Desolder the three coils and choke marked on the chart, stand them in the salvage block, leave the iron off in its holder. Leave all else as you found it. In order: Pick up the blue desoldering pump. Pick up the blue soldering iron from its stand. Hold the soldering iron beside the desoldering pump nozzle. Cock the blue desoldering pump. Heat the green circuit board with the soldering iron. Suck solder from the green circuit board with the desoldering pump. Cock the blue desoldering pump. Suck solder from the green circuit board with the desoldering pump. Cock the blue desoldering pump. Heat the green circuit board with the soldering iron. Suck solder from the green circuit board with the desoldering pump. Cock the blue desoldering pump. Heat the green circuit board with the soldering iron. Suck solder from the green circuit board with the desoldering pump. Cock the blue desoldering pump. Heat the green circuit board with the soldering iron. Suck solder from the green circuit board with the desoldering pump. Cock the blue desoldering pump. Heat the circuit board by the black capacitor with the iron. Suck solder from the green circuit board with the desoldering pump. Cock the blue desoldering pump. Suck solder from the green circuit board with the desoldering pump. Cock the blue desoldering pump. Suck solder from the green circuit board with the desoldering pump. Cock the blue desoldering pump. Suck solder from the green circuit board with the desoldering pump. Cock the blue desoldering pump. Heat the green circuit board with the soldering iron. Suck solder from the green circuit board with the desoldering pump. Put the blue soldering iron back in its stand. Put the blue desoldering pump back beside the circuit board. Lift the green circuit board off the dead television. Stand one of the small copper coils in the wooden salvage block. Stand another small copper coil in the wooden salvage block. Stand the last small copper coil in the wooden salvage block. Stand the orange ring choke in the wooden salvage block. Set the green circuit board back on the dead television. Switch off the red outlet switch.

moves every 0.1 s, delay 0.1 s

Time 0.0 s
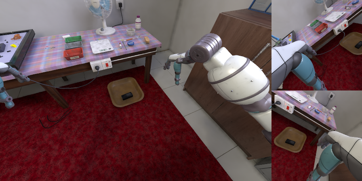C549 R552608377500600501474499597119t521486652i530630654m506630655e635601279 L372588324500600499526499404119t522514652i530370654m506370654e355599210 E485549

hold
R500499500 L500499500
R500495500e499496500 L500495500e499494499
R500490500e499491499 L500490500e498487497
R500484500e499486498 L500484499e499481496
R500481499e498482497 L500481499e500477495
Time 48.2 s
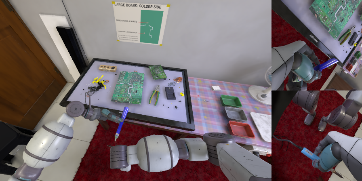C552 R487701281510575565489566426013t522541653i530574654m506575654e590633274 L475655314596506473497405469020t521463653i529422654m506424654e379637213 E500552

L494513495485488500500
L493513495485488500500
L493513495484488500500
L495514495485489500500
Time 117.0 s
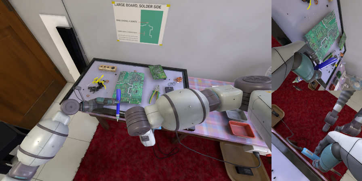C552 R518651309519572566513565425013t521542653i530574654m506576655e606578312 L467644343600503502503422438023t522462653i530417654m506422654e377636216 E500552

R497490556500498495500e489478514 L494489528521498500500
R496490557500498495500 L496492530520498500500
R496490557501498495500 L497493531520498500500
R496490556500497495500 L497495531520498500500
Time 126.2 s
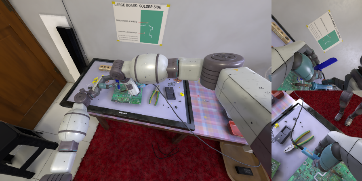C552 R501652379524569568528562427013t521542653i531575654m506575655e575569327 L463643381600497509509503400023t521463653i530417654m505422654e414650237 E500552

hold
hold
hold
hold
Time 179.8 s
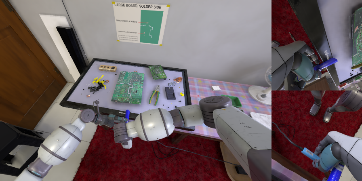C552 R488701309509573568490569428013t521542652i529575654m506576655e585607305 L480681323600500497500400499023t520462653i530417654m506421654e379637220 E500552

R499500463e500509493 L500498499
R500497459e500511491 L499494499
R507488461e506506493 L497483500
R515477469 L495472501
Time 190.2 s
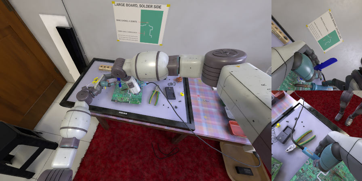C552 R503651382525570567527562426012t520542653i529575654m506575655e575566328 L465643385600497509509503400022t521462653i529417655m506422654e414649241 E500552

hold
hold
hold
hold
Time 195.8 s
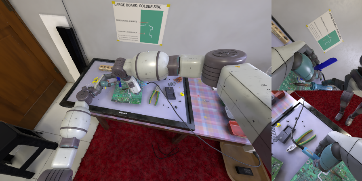C552 R503651383525570567527562426012t520542653i529575654m506575655e575566328 L465643385600497509509503400022t521462653i530418654m506422654e414649241 E500552

hold
hold
hold
hold
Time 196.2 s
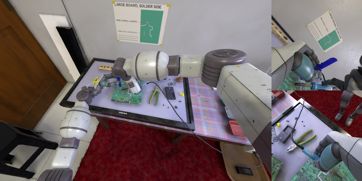C552 R503651383525570567527562426012t520542653i529575654m506575655e575566328 L465643385600497509509503400022t521462653i530418654m506422654e414649241 E500552

R500500499
hold
hold
hold
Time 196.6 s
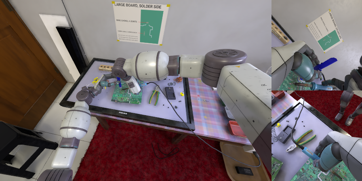C552 R503651382525570567527562426012t520542653i529575654m506575655e576566328 L465643385600497509509503400022t521462653i530418654m506422654e414649241 E500552

R504499500 L500502500
R508498500 L500505500
R507497501
hold
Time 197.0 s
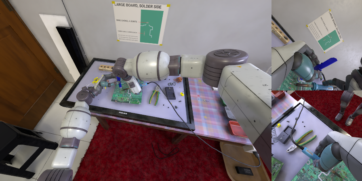C552 R505651382525570567527562426012t520542653i529575654m506575655e578565327 L465644385600497509509503400022t521462653i530418654m506422654e414649241 E500552

L500500500
hold
hold
R499500500 L500497500
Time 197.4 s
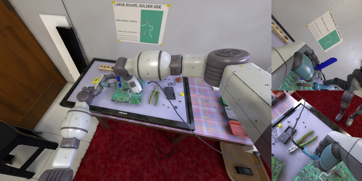C552 R506651383525570567527561426012t520542653i529575654m506576655e577565327 L465644385600497509509503400022t521462653i530418654m506422654e414649241 E500552

R497500501 L499495500
R495500501 L499495500
R494500501
R495502500
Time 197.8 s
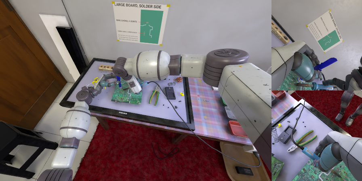C552 R504651383525570567527561426012t520542653i529575654m506575655e576565328 L465643385600497509509503400022t521462653i530418654m506422654e413649241 E500552

R498503500
hold
R500500499
hold
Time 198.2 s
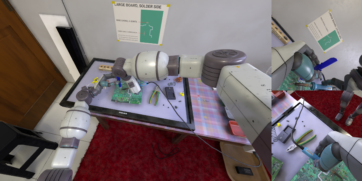C552 R504652383525570567527561426012t520542653i529575654m506575655e575566328 L465643385600497509509503400022t521462653i530418654m506422654e413649241 E500552

hold
hold
hold
hold
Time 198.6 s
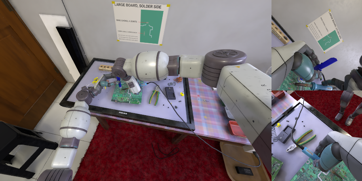C552 R503651383525570567527562426012t520542653i529575654m506575655e575566328 L465643385600497509509503400022t521462653i530418654m506422654e414649241 E500552

Lt500496499
hold
hold
hold
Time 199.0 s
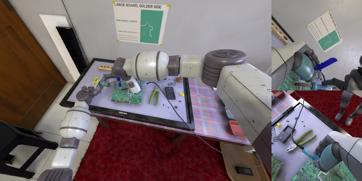C552 R503651383525570567527562426012t520542653i529575654m506575655e575566328 L465643385600497509509503400022t521462653i530418654m506422654e414649241 E500552

hold
hold
hold
hold
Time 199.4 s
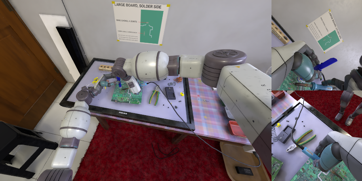C552 R503651383525570567527562426012t520542653i529575654m506575655e575566328 L465643385600497509509503400022t521462653i530418654m506422654e414649241 E500552

hold
hold
hold
hold
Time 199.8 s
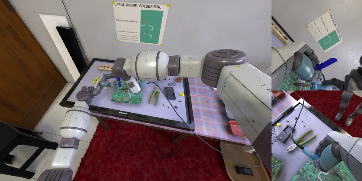C552 R503651383525570567527562426012t520542653i529575654m506575655e575566328 L465643385600497509509503400022t521462653i530418654m506422654e414649241 E500552

hold
hold
hold
hold
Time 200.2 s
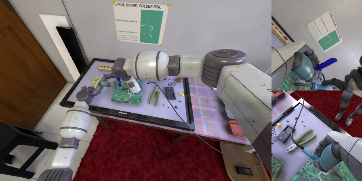C552 R503651383525570567527562426012t520542653i529575654m506575655e575566328 L465643385600497509509503400022t521462653i530418654m506422654e413649241 E500552

hold
R500501499
hold
hold
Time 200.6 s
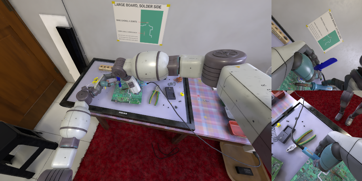C552 R503652382525570567527562426012t520542653i529575654m506575655e576566328 L465643385600497509509503400022t521462653i530418654m506422654e414649241 E500552

hold
R504498500 L500504499
R508497500 L500506499
R507497501 L501505500
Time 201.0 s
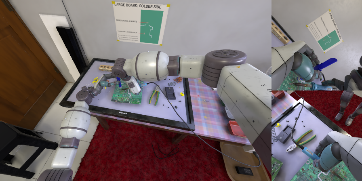C552 R504651382525570567527562426012t520542653i529575654m506575655e577566327 L465644385600497509509503400022t521462653i530418654m506422654e414649241 E500552

L501502500
hold
R500500500
hold
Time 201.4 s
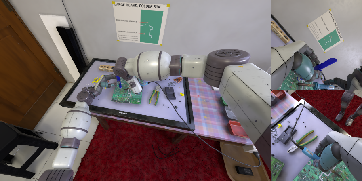C552 R506651383525570567527561426012t520542653i529575654m506576655e578565327 L465645385600497509509503400022t521462653i530418654m506422654e414649241 E500552

Lt501492498i500504499m500503499
Lt501486496i500508498m500504498
Lt501484496i500509498m500505498
Lt501486496i500509498
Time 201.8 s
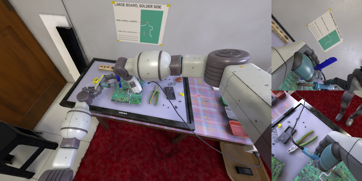C552 R506651383525570567527561426012t520542653i529575654m506576655e578565327 L465644385600497509509503400019t521460653i530419654m505422654e414649241 E500552

Lm501506498
hold
hold
R504495499 L500492500
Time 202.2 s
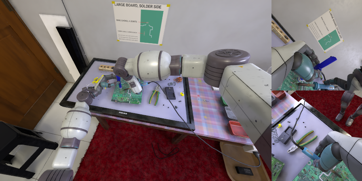C552 R506651383525570567527561426012t520542653i529575654m506576655e578565327 L465645385600497509509503400019t521460653i530419654m506422654e414649241 E500552

R507490498 L500485500
R510487497e511489500 L500480500
R508488496 L500482500
R506492498 L499488500
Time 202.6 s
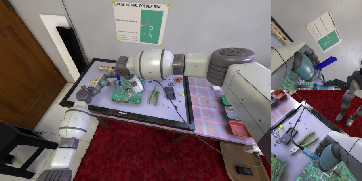C552 R508647382525570567527561426013t519542652i529575654m506576655e581562327 L465639385600497509509503400019t521460653i530419654m506422654e412649241 E500552

L500495500
hold
hold
hold
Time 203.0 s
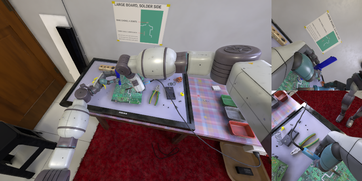C552 R510646381525570567527561426013t519542652i529575654m506576655e582562327 L465637385600497509509503400019t521460653i530419654m506422654e411648241 E500552

R514488490 L492495490499500500500
R526478478 L484491480497500500500
R527480465500501502500 L484492472492501500500
R515492455500502504500 L492497470487501499500e463490472
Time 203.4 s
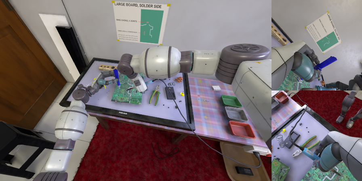C552 R516640376525570567527562426013t519543652i529575654m506577655e592559324 L461635380600497509509500400019t521460653i530419654m506422654e405648234 E500552

R505503450500502504500 L497503470483501499500e460487472
R500507447500502504500t502528489i500481492 L497505471482501499500
R499510444499503505500 L498505470482502499500
R500509445500503505500e517513489 L498504470482502499500
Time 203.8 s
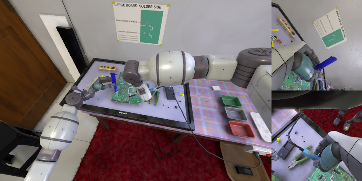C552 R518642355522571567521563426013t518542652i529574654m506577655e601563319 L459636368600498509508477403019t521460653i530419654m506422654e390642224 E500552

R499509445500503505500e514512490 L499504470482502499500
R498509445500503505500e512514490 L498504470482502500500
R498509444499503506500e511515489 L498504470482502500500
R499510444499503505500 L497504470482502500500
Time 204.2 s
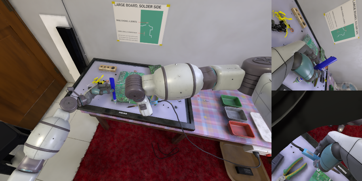C552 R517646333520572566513565425013t518542652i530574654m506577655e606568315 L459638356600499507506454412019t521460653i530419654m506422654e376635216 E500552

R499509445500502505500 L499504471482502499500
R498510445500502505500t503529489 L500506471482502499500
R498510446500503506500 L501508472482502499500
R496513449500503505500 L502511472482502500500
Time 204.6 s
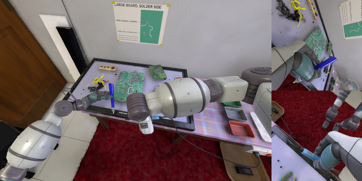C552 R516650311517573566506566425013t518542652i530574654m506577655e609577311 L458640344600499506504433426019t521460653i530419654m506422654e367628211 E500552

R490519456500502505500 L504513473482502500500
R483526463499502505500 L507517473482502500500
R476533470499502504500t504529488i499482493m501488495e478531497 L509521474482502499500
R471538476499502504500 L511524474482502500500
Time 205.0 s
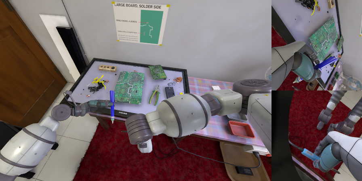C552 R511659294514574565499566425013t518542653i530574654m506577655e604589308 L460646333600500505503416445019t521460653i530419654m506422654e362623208 E500552

R469540479500502504500 L512526474482502500500
R469540480500502505500 L514527474482502500500
R469541480500501505500 L515528475482502499500
R470541481500501504500 L515528476482502500500
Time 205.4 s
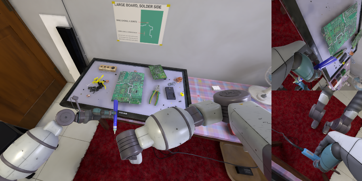C552 R499675286512575565493566425013t518542652i528574654m506577655e592603305 L465656322600500503501405468019t521460653i530419654m506422654e362623207 E500552

R474542485500501503500 L515528477483502500500
R480543490500501503500t505529489 L516527479485501500500
R487544496 L518525483490501500500
R492542501 L518523488494501500500
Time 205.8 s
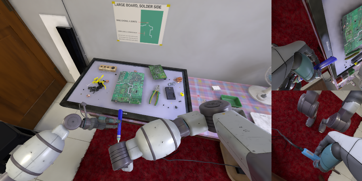C552 R489692280511575565489566426013t519542652i528574654m506577655e584613300 L472667313600499502499401490019t521460653i530419654m506422654e365626208 E500552

R496528511e496504498 L519521492
R499511520e501494506 L518520494
R500500528 L512518497500500501500
R501499528 L506516499
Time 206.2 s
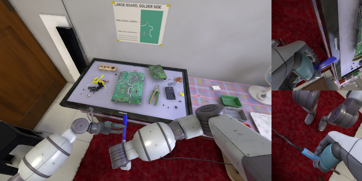C552 R488702285510575565489566426013t519542652i528574654m506577655e583613301 L479676310600499501499400493019t521460653i530419654m506422654e370630207 E500552

R501500519 L502509500
L500504500
L500500500
hold
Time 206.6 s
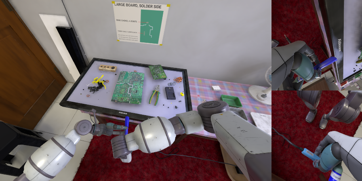C552 R488702292510575565489566425013t519542652i528574654m506577655e584611302 L480679310600499501499400493019t521460653i530419654m506422654e371631207 E500552

hold
R500500508t506529488 L499500503499500502500
R500500516 L499500505499500504500
R500499520 L499500506499500505500
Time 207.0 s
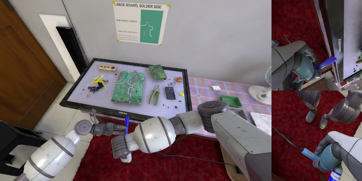C552 R488702294510575565489566426013t519542652i528575654m506576655e584610303 L480679311600501501501400494019t521460653i530419654m506422654e371631209 E500552

R501500518 L500500505498500505500
R501500514 L500499506
R501500513 L500499508500501502500
R500500515 L500499510
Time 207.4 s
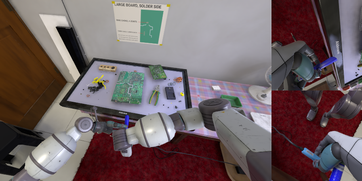C552 R488701300510575565489566426013t520542652i528575654m506576655e585609304 L479679313600507500507400496019t521459653i530419654m506421654e370631213 E500552

R501500518 L501499513500500500500
R501500521 L501499515
R501500522 L501498516
R501501522 L501498515
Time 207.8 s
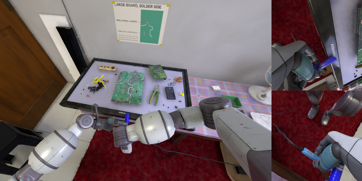C552 R488701305509574567490567427013t520542652i528575654m506576655e585607305 L480679318600507500507400495019t521459652i530419654m506421655e372632217 E500552

R501501522 L501499514t501489497
R502501520 L501499511
R502501518 L500499509
R502501515
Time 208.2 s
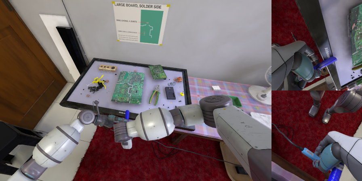C552 R488701311509573568490568428013t520542652i528575654m506576655e585606306 L480679323600507500507400495019t521459652i530418655m506421655e374633221 E500552

R501501513
hold
hold
hold
